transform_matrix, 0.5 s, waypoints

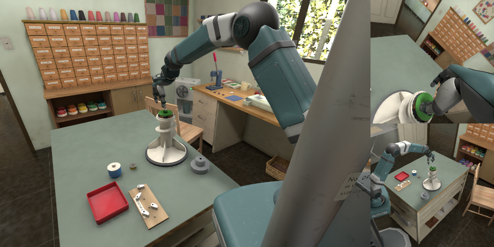R 661 301 311, 0 0 -100, 91 42 0, 30, tips 15 15 125, 15 78 126, 6 44 74. Base. Camera -176 328 635, 87 -16 -46, -17 -99 2
matrix: -0.424 0.906 0.000 0.661 0.906 0.424 0.003 0.301 0.002 0.002 -1.000 0.311; gripper: 0.030; thumb: 0.015 0.015 0.125; index: 0.015 0.078 0.126; middle: 0.006 0.044 0.074
base: 0.000 0.000 0.000

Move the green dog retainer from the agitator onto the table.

matrix: -0.381 0.924 -0.001 0.678 0.924 0.381 0.002 0.273 0.002 0.000 -1.000 0.319
